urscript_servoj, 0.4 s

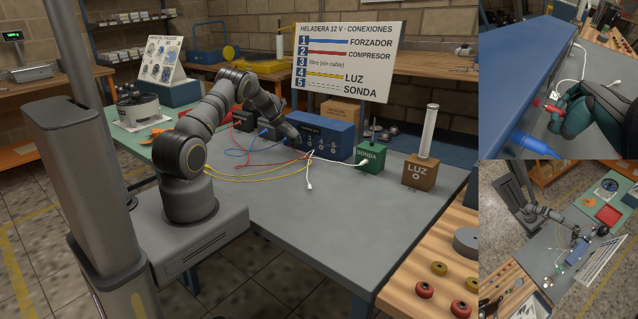R joints -13 60 16 63 125 -63 -24, 627 120 39, 44 15 -88, -9 -97 -21, 2, tips 14 27 91, 15 47 92, 6 37 54. Torso joints 554. Base. Camera -266 -611 573, 57 69 -46, 74 -67 -9
servoj([-0.2264, 1.0522, 0.2842, 1.1081, 2.1804, -1.0961, -0.4206])
rq_move(248)
set_thumb([0.014, 0.027, 0.091])
set_index([0.015, 0.047, 0.092])
set_middle([0.006, 0.037, 0.054])
set_torso([0.554])
set_base([0.000, 0.000, 0.0000])

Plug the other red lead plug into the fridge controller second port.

servoj([-0.2688, 1.2013, 0.2829, 0.8249, 2.2377, -1.2762, -0.3918])
rq_move(254)
set_thumb([0.018, 0.050, 0.077])
set_index([0.021, 0.026, 0.074])
set_middle([0.006, 0.037, 0.053])
set_base([0.000, 0.000, -0.0002])
